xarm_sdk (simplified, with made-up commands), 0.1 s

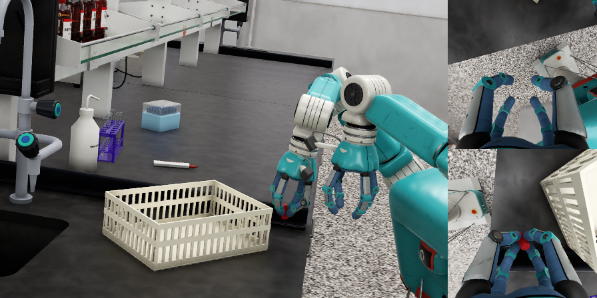R 517 1 59, 15 -1 -99, 59 -80 10, 10, tips 0 -12 122, 11 0 122, 0 12 121, -11 0 122. L 465 200 136, 0 0 -100, 16 -99 0, 42, tips 0 28 123, 28 0 123, 0 -28 123, -28 0 123. Camera 1018 1421 543, -24 -94 -24, -97 21 11
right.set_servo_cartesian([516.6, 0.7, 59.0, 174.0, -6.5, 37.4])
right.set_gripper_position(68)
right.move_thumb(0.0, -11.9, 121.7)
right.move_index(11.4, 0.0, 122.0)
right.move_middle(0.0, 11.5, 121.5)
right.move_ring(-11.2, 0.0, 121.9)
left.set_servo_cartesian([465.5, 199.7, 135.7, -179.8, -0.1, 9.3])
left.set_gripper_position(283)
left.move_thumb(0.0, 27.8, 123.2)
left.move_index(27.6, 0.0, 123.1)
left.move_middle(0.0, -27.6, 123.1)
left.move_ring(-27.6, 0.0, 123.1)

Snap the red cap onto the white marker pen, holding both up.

right.set_servo_cartesian([515.4, 1.5, 51.4, 174.1, -6.6, 37.5])
right.set_gripper_position(0)
right.move_thumb(0.0, -4.4, 117.6)
right.move_index(-2.6, 0.0, 113.8)
right.move_middle(0.0, 1.5, 116.2)
right.move_ring(2.8, 0.0, 113.9)
left.set_servo_cartesian([466.1, 201.7, 136.2, -179.6, 0.0, 9.5])
left.set_gripper_position(288)
left.move_thumb(0.0, 28.2, 123.2)
left.move_index(28.0, 0.0, 123.6)
left.move_middle(0.0, -28.0, 123.6)
left.move_ring(-28.0, 0.0, 123.6)
